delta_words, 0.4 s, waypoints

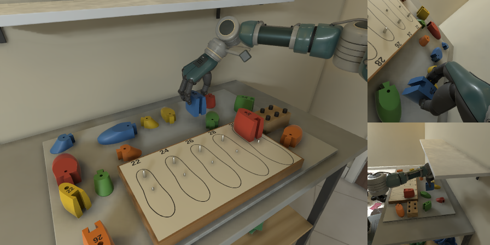R 31 326 656, -10 98 15, -86 -1 -51, 34, tips 15 20 124, 23 70 125, 6 68 125, -10 41 58, -21 41 53. Base. Camera 1226, -1 54 84, 100 1 0

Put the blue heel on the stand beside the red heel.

R right 48 up 16 near 101 tipaway 0 close 15t503529492i498487496m499487495r499501499l500500499 B500500500
